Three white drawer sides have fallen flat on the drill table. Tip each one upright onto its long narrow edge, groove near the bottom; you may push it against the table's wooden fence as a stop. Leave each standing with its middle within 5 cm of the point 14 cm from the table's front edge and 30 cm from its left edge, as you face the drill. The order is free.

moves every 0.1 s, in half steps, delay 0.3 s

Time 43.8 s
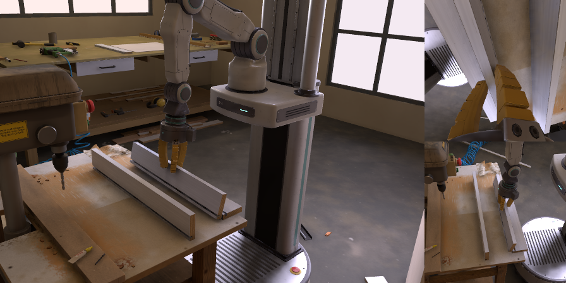C521 R472633534493600493425490434026e480506543

R457494479505500496500
R441494467505500496500
R437494465505500496500
R441498467503500498500
R452502473502500499500
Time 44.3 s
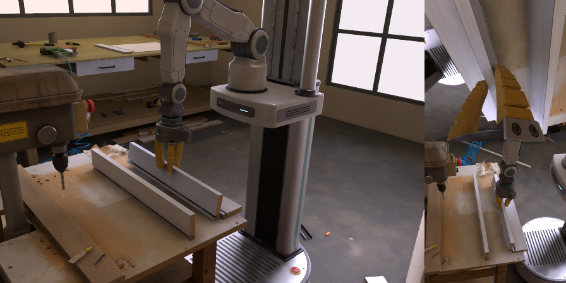C521 R468633531495600495425493434026e479507543

R470508483
R484514492
R493510498
hold
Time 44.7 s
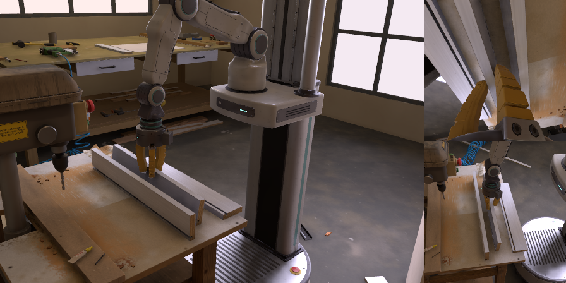C521 R456633524498600498425498434026e476511544

hold
R501502502500500500511
hold
hold
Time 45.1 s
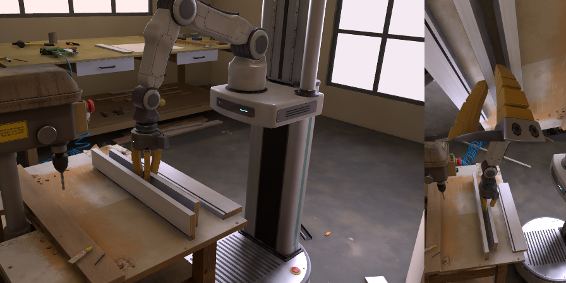C521 R454635523498600498425497434026e475514544

hold
hold
R498500501
hold
hold
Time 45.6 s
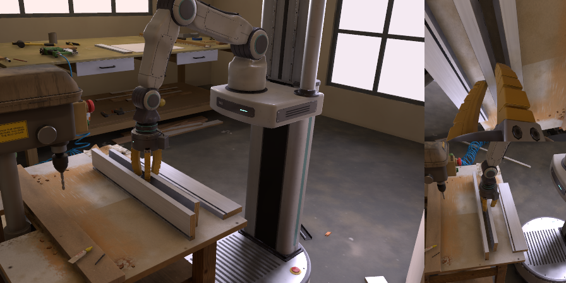C521 R454635523498600498425497434034e475514543

hold
R501480502
R502460503500500500538
R505454506497500502500
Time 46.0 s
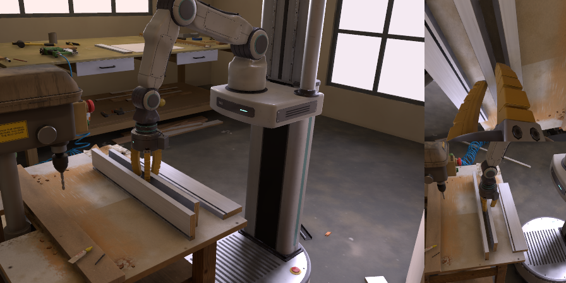C521 R453635523498600498425497434034e475514543

R511462512492500509500
R535476524485498516500
R559492539480496520500
R571506545478496521500
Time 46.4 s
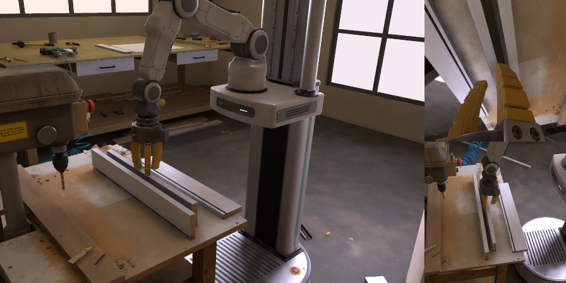C521 R454629524497600497425496434034e476508545

R571514545478494521500
R568528541480492520500
R564540539480492517500
R555546534482494516500
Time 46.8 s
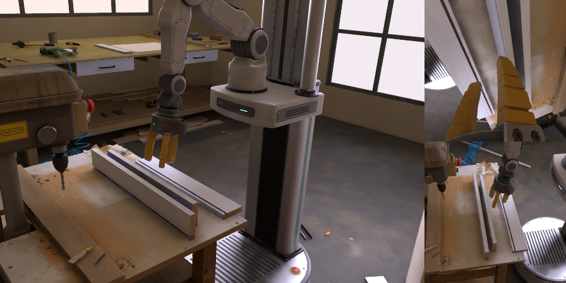C521 R465626531484597484429477434063e480501546

R541548525484496515500
R524540515487498510500
R509520506494500505500
hold
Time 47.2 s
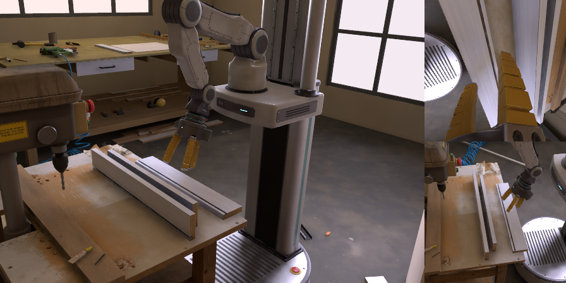C521 R479634540472591469437458435073e478518538

hold
R498500501
hold
R498506501497500502500
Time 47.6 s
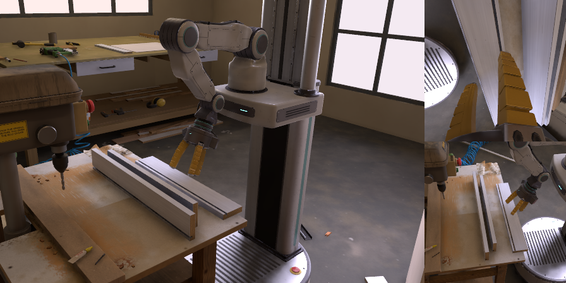C521 R483640541468588464439452437073e477531535

R501520502490500510500
R500530500487500512500
R495532496490500510500
R488528491492500509500
R482524486492500506500
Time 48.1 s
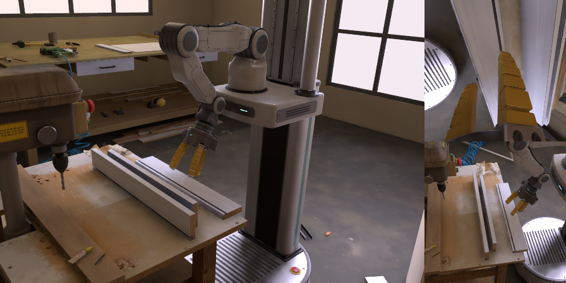C521 R483642542466585461441448439073e477537535

R483518488
R491508494498500501500
R497506500500500500460
R500504497499500498460
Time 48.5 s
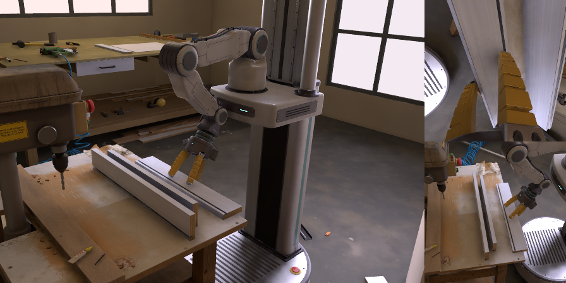C521 R481648540460580455444440442073e477548535

R500502497500502497460
hold
hold
R503502498500500497490
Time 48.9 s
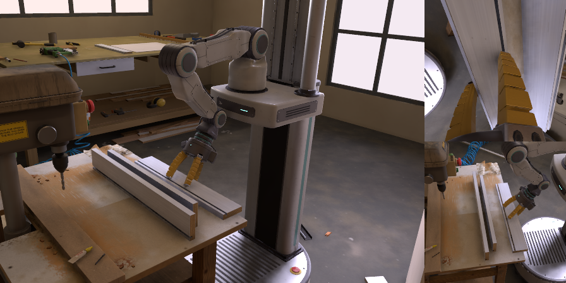C521 R479649539459579454446439443072e476549536

R505500496499502496490
R505498496501502494490
R505494496501502494490
R505492496499502496490
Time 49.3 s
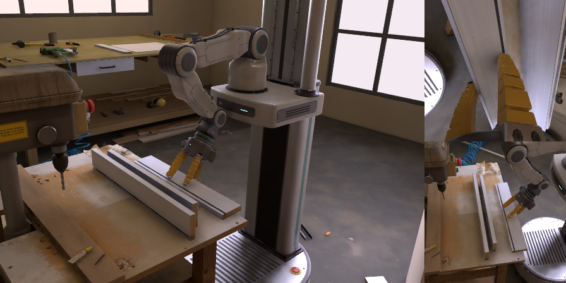C521 R479648539458579454446438443066e476549536

R506490498499502496490
R506488498499502496490
R504488499499502496490
R502486499499502496490
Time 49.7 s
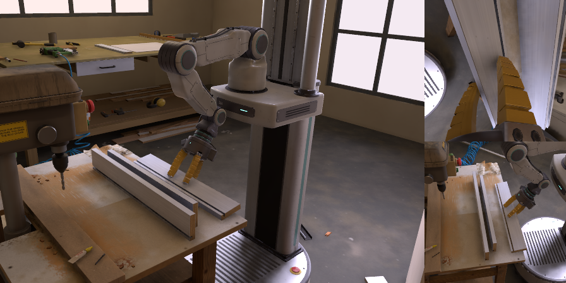C521 R479647539459579454444439444058e476547536

R502484499498502497490
R503484500498502497460
R500482500498504497490
R499478498498504497490
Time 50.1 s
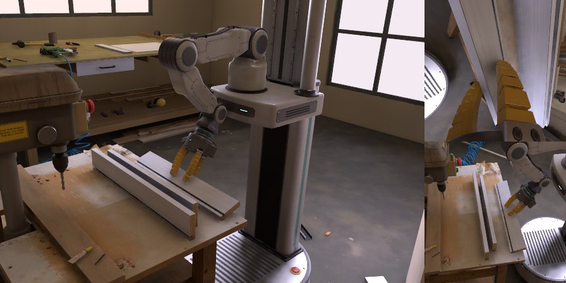C521 R480644539460579455442439445044e476544535

R498480497505502494491
R492484493515502486500
R488488491522502479500
R486488491526502475492
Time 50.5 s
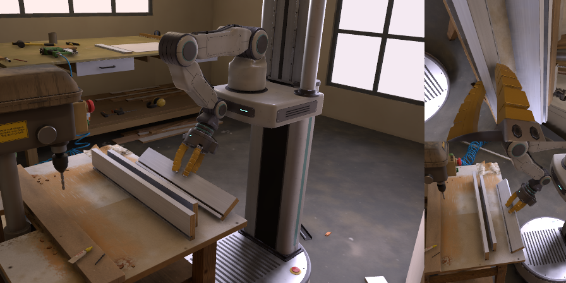C521 R480640539460579454440439448030e477540535

R484490489526502475500
R484492489526502475500
R486494491528502474500
R486496491528500474490
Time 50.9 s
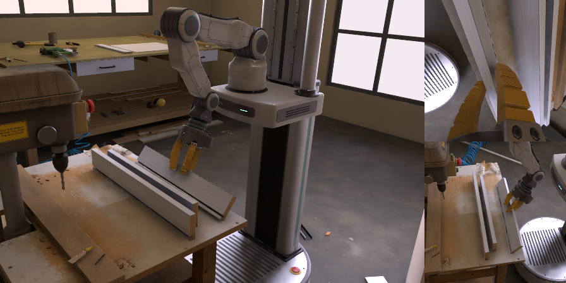C521 R478637537471590467432457441033e478521537

R490496493523500480490
R496496498510500490490
R500496500502498499490
R501498502500498500500
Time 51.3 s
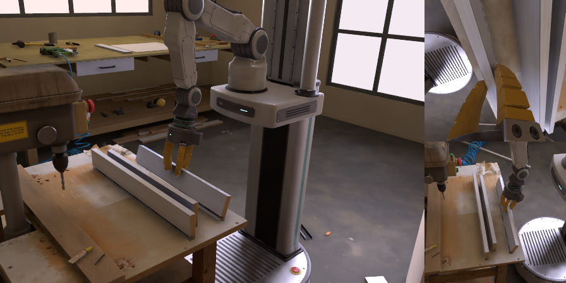C521 R474636534488598487426483435028e480509541

R501498502500500500490
R501500502500500500490
R500500500500500500490
R500500500500500500490
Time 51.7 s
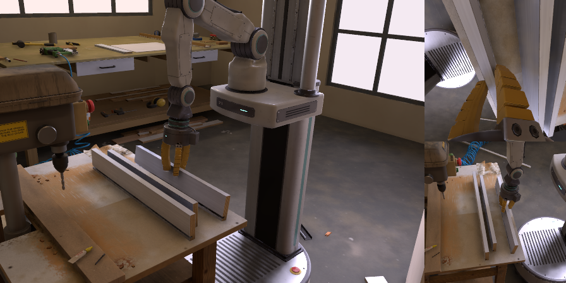C521 R474635534492599492425489434027e480509541

R500500500500500500490
hold
R489496498502500499500
R464490492503500498500
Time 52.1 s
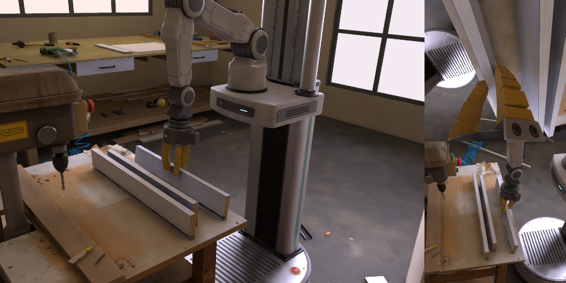C521 R474635534492599492425489434026e480508541

R442486486505500496500
R438490484505500496500
R449498485503500498500
R471508492502500499500
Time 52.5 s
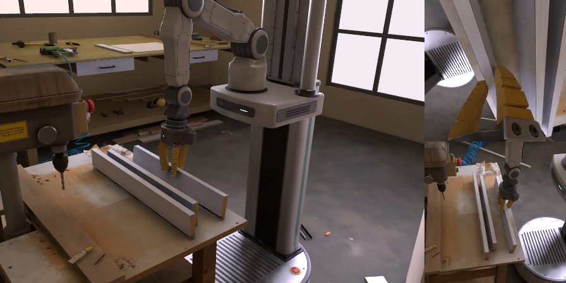C521 R471635533493600493425490434025e479508542

R488510497
R496506501
hold
hold
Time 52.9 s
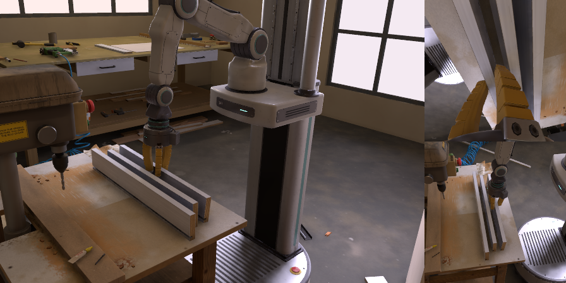C521 R460635530496600496425494434025e476510545

R498502501500500500511
hold
hold
hold
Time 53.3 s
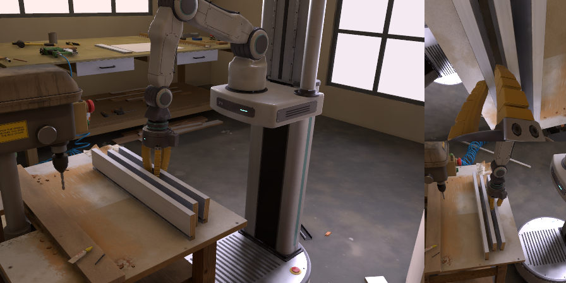C521 R460636529496600496425494434025e476511544

hold
hold
R500492503
R501474502
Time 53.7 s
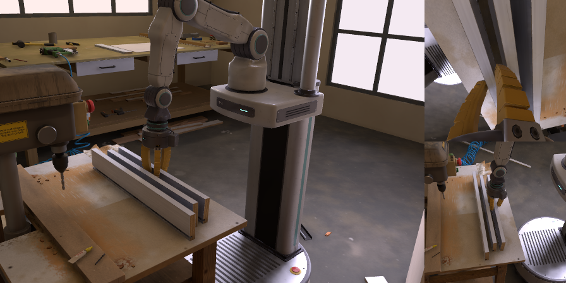C521 R460636529496600496425494434032e475511544

R504456505498500501540
R508450507495500506540
R510452510490500510540
R511454512486500515540
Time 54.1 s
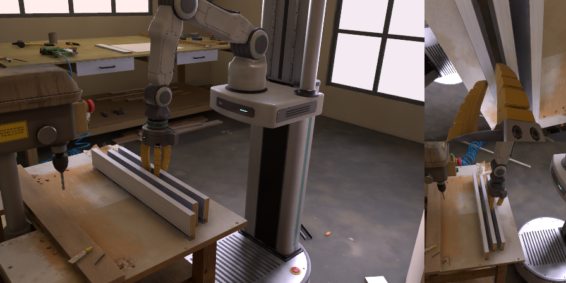C521 R460633529496600496425494434033e476509545

R512454513483500518540
R514454515482500519540
R515452514482500519540
R515452514482500519538
